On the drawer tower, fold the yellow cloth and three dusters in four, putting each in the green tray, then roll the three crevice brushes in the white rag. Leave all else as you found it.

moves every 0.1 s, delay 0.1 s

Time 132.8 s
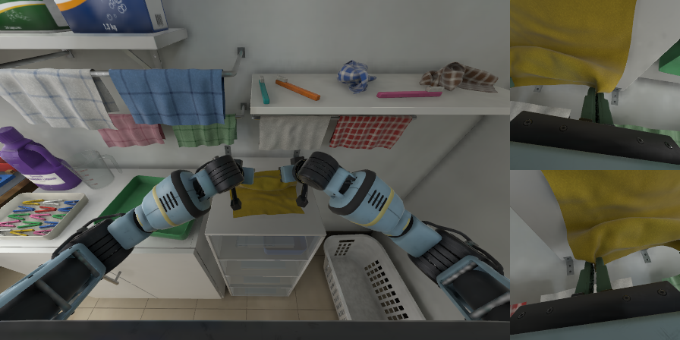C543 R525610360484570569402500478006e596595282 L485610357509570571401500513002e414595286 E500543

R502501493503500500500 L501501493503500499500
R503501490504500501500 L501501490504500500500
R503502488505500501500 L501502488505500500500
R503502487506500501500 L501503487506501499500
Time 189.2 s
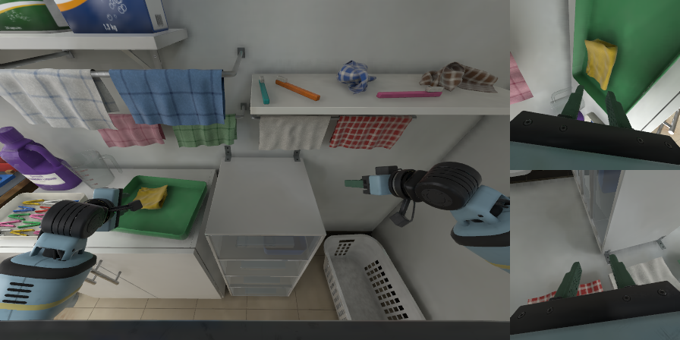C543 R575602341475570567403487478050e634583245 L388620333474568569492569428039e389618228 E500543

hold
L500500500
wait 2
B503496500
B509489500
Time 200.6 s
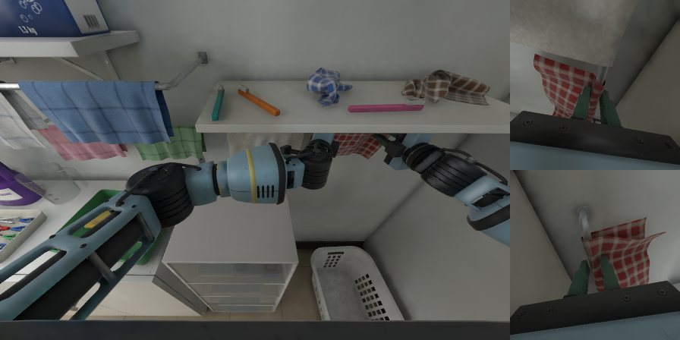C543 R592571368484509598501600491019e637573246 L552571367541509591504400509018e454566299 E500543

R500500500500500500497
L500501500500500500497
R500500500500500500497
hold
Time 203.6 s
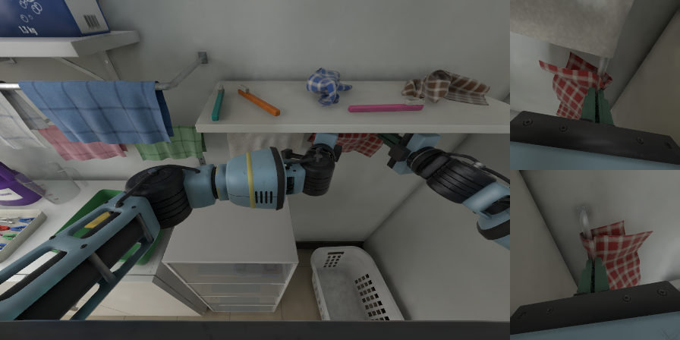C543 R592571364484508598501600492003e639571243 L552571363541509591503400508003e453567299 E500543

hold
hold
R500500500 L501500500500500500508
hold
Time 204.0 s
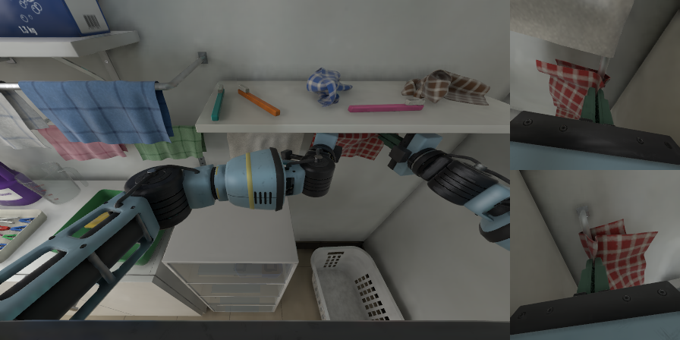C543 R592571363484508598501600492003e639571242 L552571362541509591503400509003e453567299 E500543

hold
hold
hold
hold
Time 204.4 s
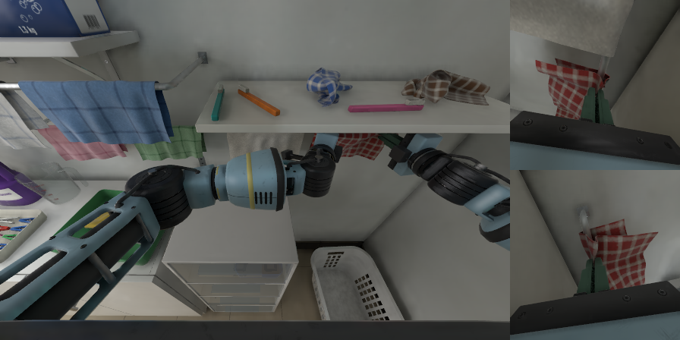C543 R592571363484508598501600492003e639571242 L552571362541509591503400509003e453567299 E500543

hold
hold
hold
hold
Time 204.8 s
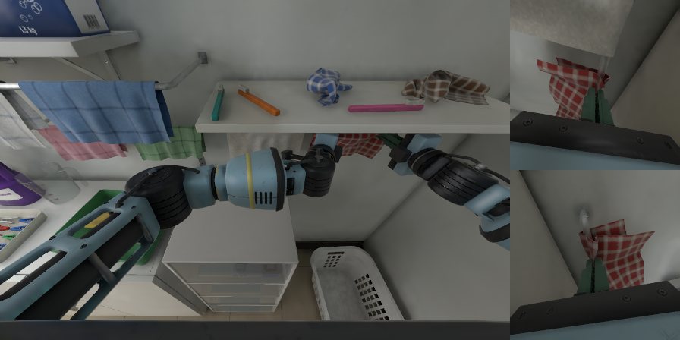C543 R592571363484508598501600492003e639571242 L552571362541509591503400509003e453567299 E500543

hold
hold
hold
hold
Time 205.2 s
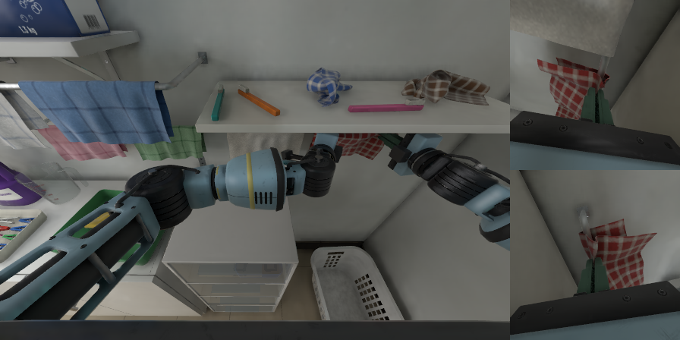C543 R592571363484508598501600492003e639571242 L552571362541509591503400509003e453567299 E500543

hold
hold
hold
hold
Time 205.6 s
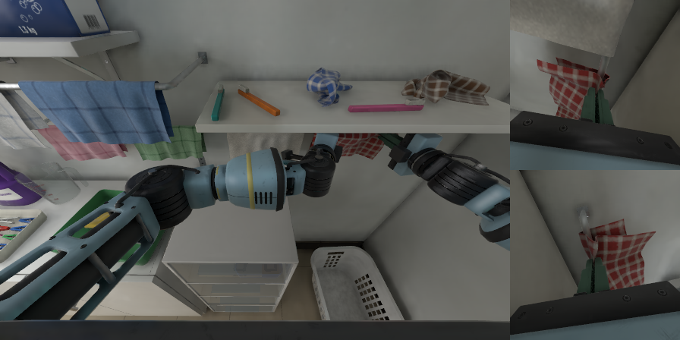C543 R592571363484508598501600492003e639571242 L552571362541509591503400509003e453567299 E500543

hold
L500500499500500500490
R500499497 L500499496
R500499492 L499499493
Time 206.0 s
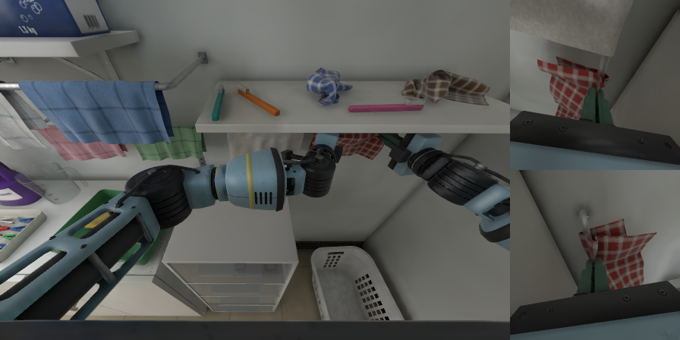C543 R592571363484509598501600492003e639571242 L552571361541509591503400509002e453567299 E500543

R500498488 L499499489
R500498485 L500499485
R500499483500501500500 L500499482501500500500
R501499482 L500500482e500499500
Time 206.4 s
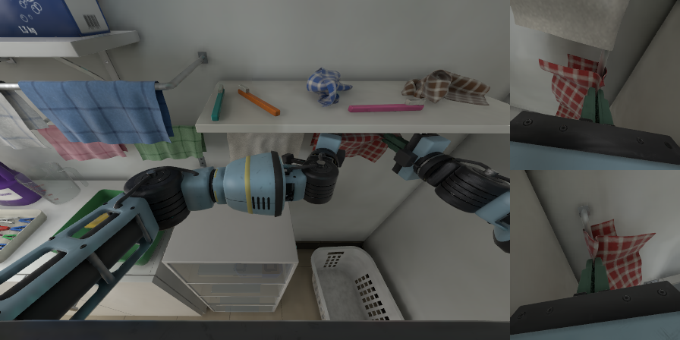C543 R592571357485509598501600492003e641568238 L552571356541509591503400508002e452568299 E500543

R501500482499500500500 L500501482500499501500
R500501482498500500500 L500500482498498501500
R500503483497500499500 L500504481497498501500
R500504483497500499500 L500504483498498501500
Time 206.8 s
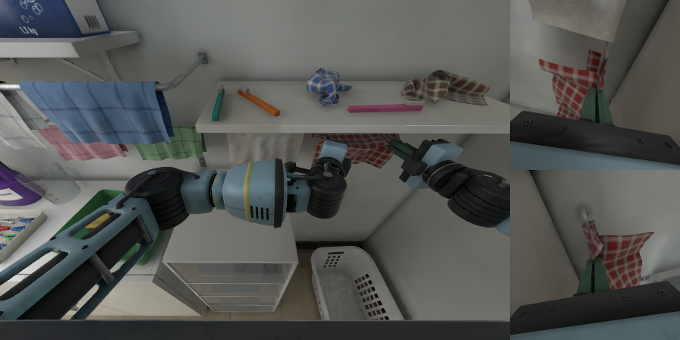C543 R593571349485511598501599489003e643560232 L551571348540510591504401510002e452568299 E500543

R500506483497500500500 L499506483498498501500
R500508483497500500500 L499508483497498501500
R500509484 L500509484497499502500
R500509486498500499500 L500509486498499502500
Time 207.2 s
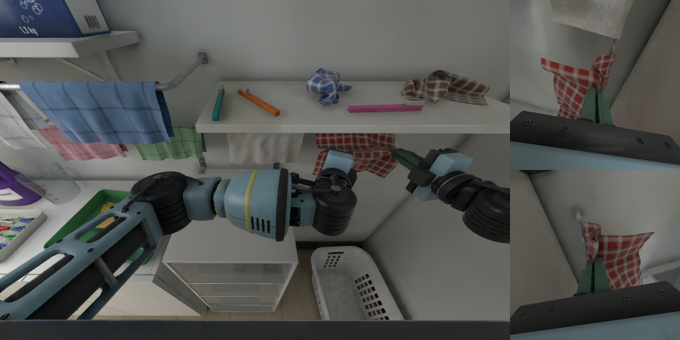C543 R593574342485515598502599485003e644545229 L551574341537514592505401514002e454570298 E500543

R501507489498500500500 L500508489498499501500
R501506492498500500500 L500506492
R500503495 L500503496499499500500
hold
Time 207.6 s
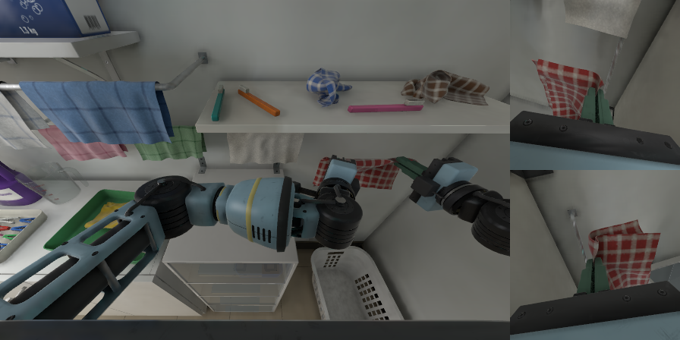C543 R593577338485518597502598483003e644538227 L551577337536517592507401516002e455572297 E500543

L500500500
hold
hold
hold
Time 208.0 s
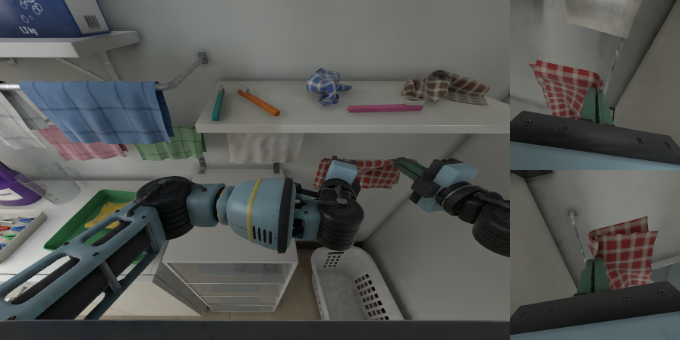C543 R593577337485518597503598483003e644538227 L551577336535517592506402516002e455573297 E500543

hold
hold
hold
hold
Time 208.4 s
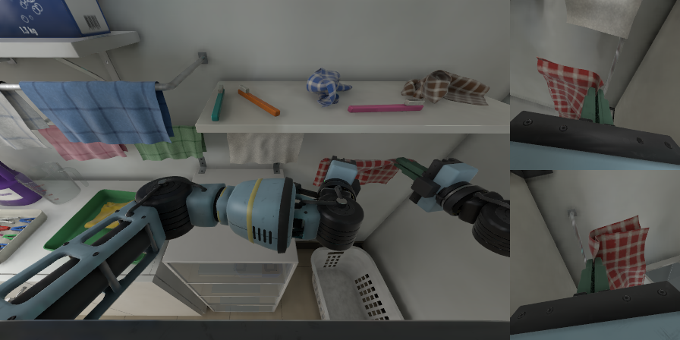C543 R593577337485518597503598483003e644538227 L551577336536517592506402516002e455573297 E500543

hold
hold
hold
hold
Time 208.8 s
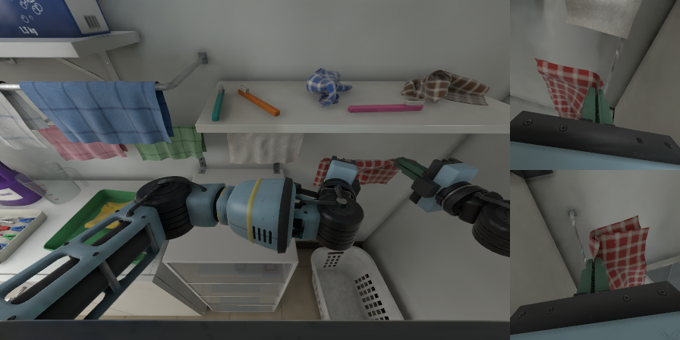C543 R593577337485518597503598483003e644538227 L551577336535517592506402516002e455573297 E500543

hold
hold
hold
hold
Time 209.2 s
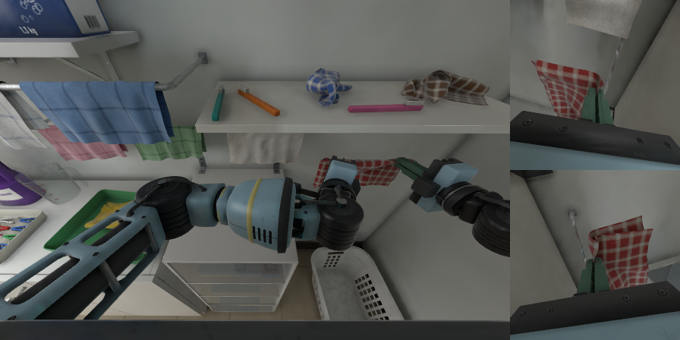C543 R593577337485518597503598483003e644538227 L551577336535517592506402516002e455573297 E500543

hold
hold
hold
hold
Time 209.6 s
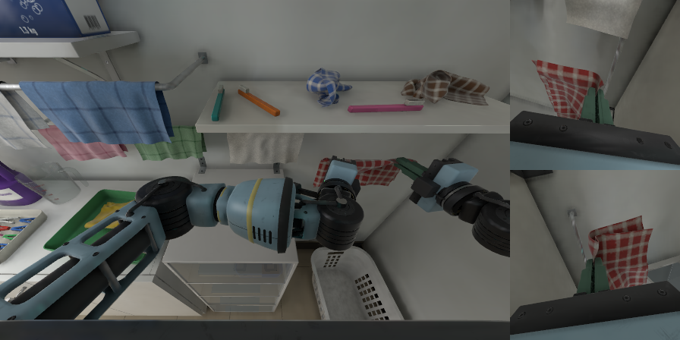C543 R593577337485518597503598483003e644538227 L551577336535517592506402516002e455573297 E500543

hold
hold
hold
hold
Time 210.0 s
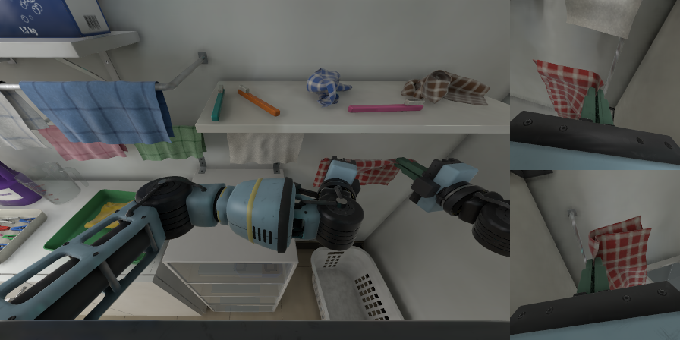C543 R593577337485518597503598483003e644538227 L551577336535517592506402516002e455573297 E500543

hold
hold
hold
hold
R495501501 L495501501
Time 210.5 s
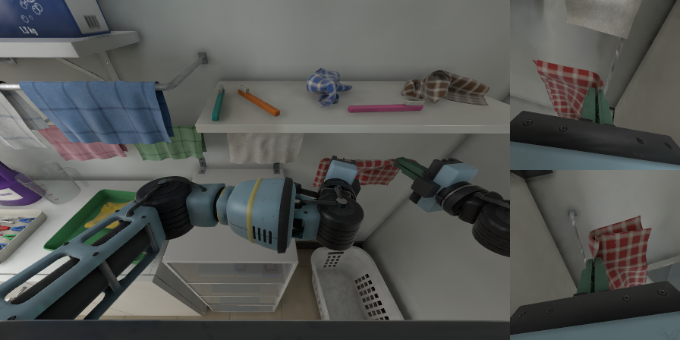C543 R593577337485518597503598483003e644538227 L551577336535517592506402516002e455573297 E500543

R488503503499500500500 L488503502499500500500
R482505504498500500500 L482504504498500499500e482500504
R477505504498500500500 L477505505498499499500e478500505
R474506504498500500500 L474505505498499500500
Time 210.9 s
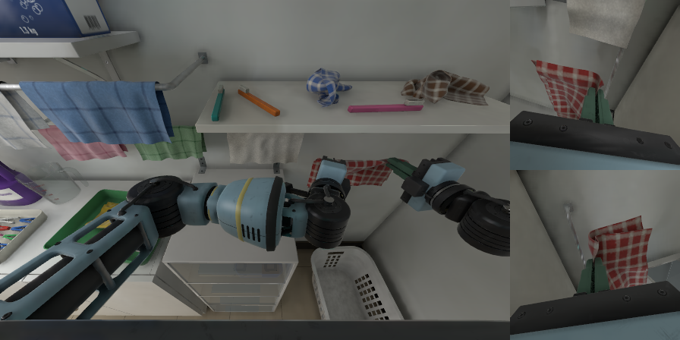C543 R587578339485519597503598481003e644545229 L545578338536518592505402518002e451573298 E500543

R472507504498500501500 L472507505497500500500
R471505505498499500500 L471506506497500499500
R470507506498499500500 L470507506498499499500
R470507506498500500500 L471507506498499499500
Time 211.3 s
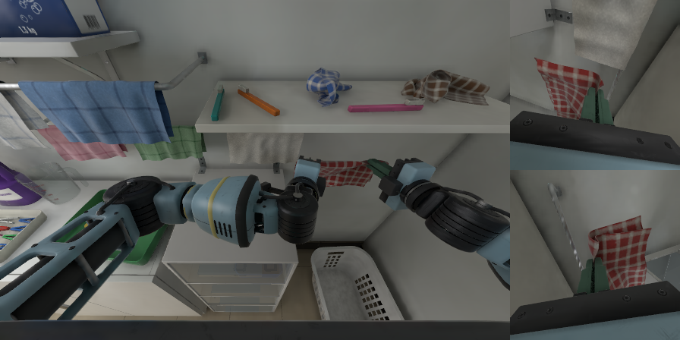C543 R575581340485522596502598478003e641570234 L533581339535522591505402521002e439574299 E500543

R470508505498500500500 L472507506497500499500
R471507505498500500500e482526524 L472507505497500499500e471500498
R471508505498500500500e480523524 L471507505498499499500e471499497
R472507505498500500500e478524523 L471507506498499500500e471500496
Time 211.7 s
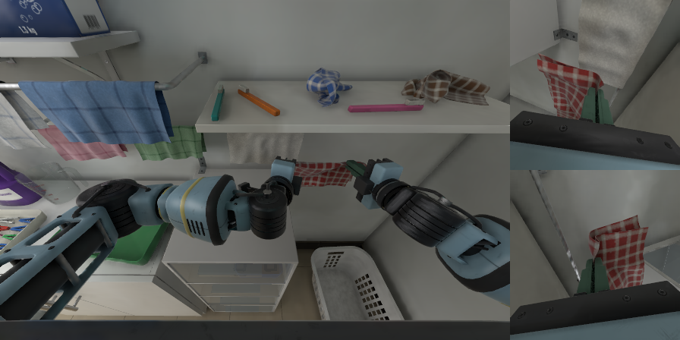C543 R563584343485525596502597475003e633585244 L521584342535524591503403525002e426576298 E500543

R472508505497500501500 L472509506497499500500e472501495
R472508505 L472508506
R472508506498500500500 L471508505498500500500
R471509505 L471509505497500500500
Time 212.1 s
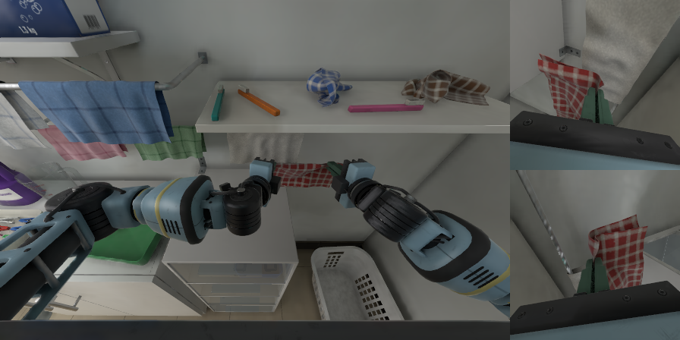C543 R550587345485528595502596472003e623595254 L509587344534527590503404528002e414576296 E500543

R471508505498500500500 L472508505
R472509505497500500500 L472509506498499500500
R472509505497500500500 L472509506498499500500e474496490
R474509505498500500500 L473509505498500500500
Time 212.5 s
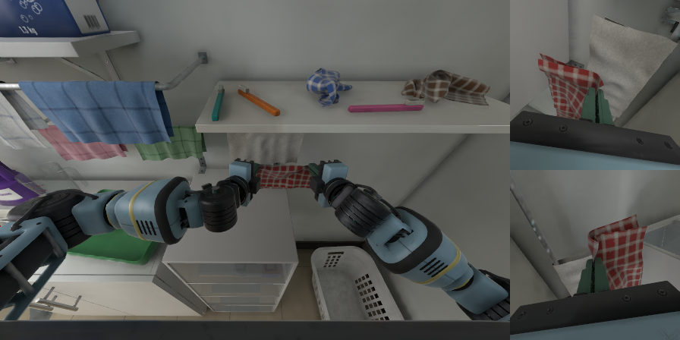C543 R538591347485531594502595468003e611602262 L496591346533530589502405531002e402577291 E500543

R476508505498500500500 L476508504498500500500
R481506504 L481506503498500500500
R486504502499500500500 L486504503
R493503501 L493502502
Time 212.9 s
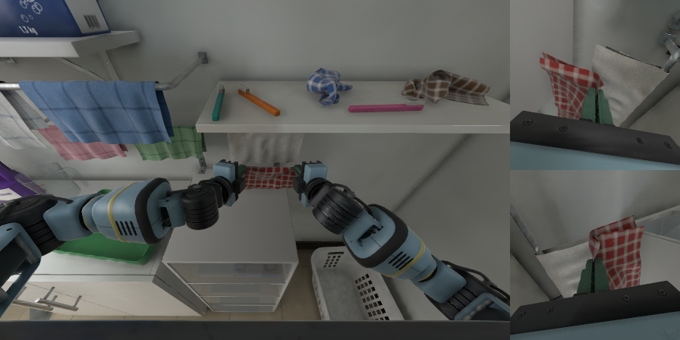C543 R529594348485534593502594466003e602606267 L487594348534532589502406533002e393575287 E500543

hold
L500500500499499500500
hold
L500500500500500500500
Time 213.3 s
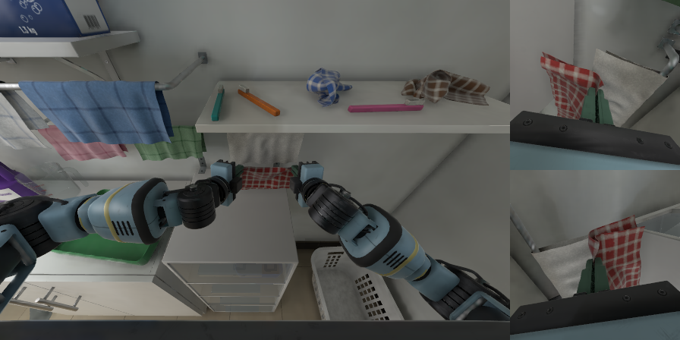C543 R528595349485534593502594466003e600607268 L486595348533533589502406534002e391575286 E500543

hold
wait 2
B497504500
B492511500
B486519500
